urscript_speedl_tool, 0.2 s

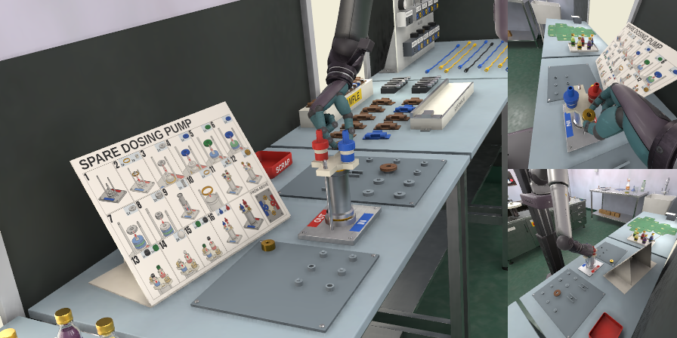R 132 396 1264, 20 88 -43, -90 0 -43, 13, tips 15 27 124, 15 64 125, 7 45 63, -10 43 56, -22 42 51. Base. Camera 1369, -4 32 95, 99 13 0

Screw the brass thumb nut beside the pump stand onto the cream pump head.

speedl(in_tool([-0.008, -0.005, 0.021, 0.00, 0.00, 0.00]), a=5)
rq_move(255)
set_thumb([0.000, 0.000, 0.000])
set_index([0.000, 0.000, 0.000])
set_middle([0.000, 0.000, 0.000])
set_ring([0.000, 0.000, 0.000])
set_little([0.000, 0.000, 0.000])
set_base([0.000, 0.000, 0.00])
